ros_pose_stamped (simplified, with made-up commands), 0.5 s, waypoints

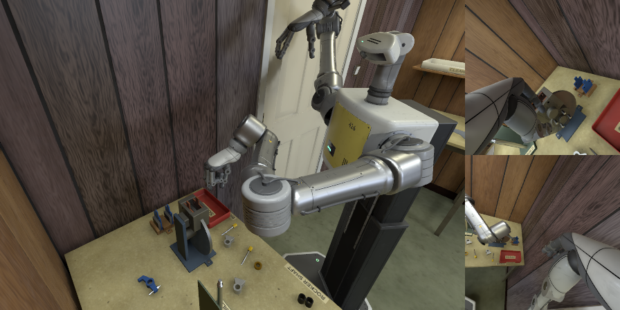R 256 -222 653, 0 0 -100, 100 0 0, 104, tips 9 -10 133, 25 112 135, 7 113 135, -11 113 131. L 559 24 265, 4 12 -99, -95 -32 -8, 13, tips 15 -30 134, 16 -71 136, 7 -47 80, -11 -44 71. Base. Camera 589 696 817, -10 -84 -53, -99 10 3
right_pose: {position: {x: 0.2563, y: -0.2217, z: 0.6528}, orientation: {x: -0.707, y: -0.707, z: 0.000, w: 0.001}}
right_gripper: {position: 0.1037}
right_thumb: {thumb_x: 0.0088, thumb_y: -0.0100, thumb_z: 0.1331}
right_index: {index_x: 0.0249, index_y: 0.1123, index_z: 0.1349}
right_middle: {middle_x: 0.0065, middle_y: 0.1127, middle_z: 0.1353}
right_ring: {ring_x: -0.0114, ring_y: 0.1131, ring_z: 0.1313}
left_pose: {position: {x: 0.5594, y: 0.0237, z: 0.2653}, orientation: {x: -0.811, y: 0.581, z: 0.018, w: 0.061}}
left_gripper: {position: 0.0126}
left_thumb: {thumb_x: 0.0152, thumb_y: -0.0302, thumb_z: 0.1339}
left_index: {index_x: 0.0163, index_y: -0.0713, index_z: 0.1355}
left_middle: {middle_x: 0.0071, middle_y: -0.0467, middle_z: 0.0801}
left_ring: {ring_x: -0.0109, ring_y: -0.0436, ring_z: 0.0711}
base: {forward: 0.0000, left: 0.0000, turn_left: 0.000}

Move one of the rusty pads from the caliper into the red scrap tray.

right_pose: {position: {x: 0.2565, y: -0.2210, z: 0.6532}, orientation: {x: -0.707, y: -0.707, z: 0.000, w: 0.001}}
left_pose: {position: {x: 0.6210, y: 0.0637, z: 0.2626}, orientation: {x: -0.887, y: 0.461, z: 0.003, w: 0.000}}
left_gripper: {position: 0.0125}
left_thumb: {thumb_x: 0.0151, thumb_y: -0.0303, thumb_z: 0.1338}
left_index: {index_x: 0.0161, index_y: -0.0712, index_z: 0.1355}
left_middle: {middle_x: 0.0071, middle_y: -0.0470, middle_z: 0.0805}
left_ring: {ring_x: -0.0109, ring_y: -0.0437, ring_z: 0.0712}
base: {forward: -0.0001, left: 0.0000, turn_left: 0.000}
